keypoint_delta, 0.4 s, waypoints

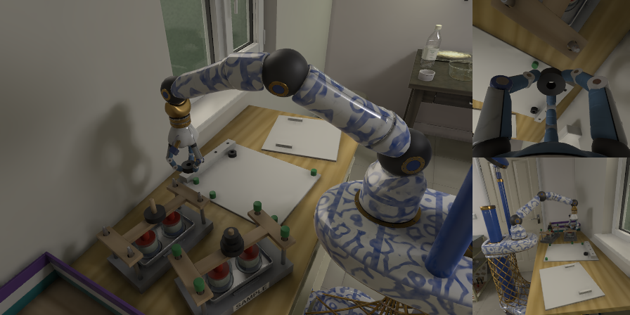R -178 572 779, 1 100 0, -80 0 61, 39, tips 0 -27 146, 23 13 146, -25 15 146. Base. Camera 744, -3 58 82, 100 5 0

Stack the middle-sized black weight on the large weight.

R441453369491499508515500491t500512495i485493494m515490494 B500500500
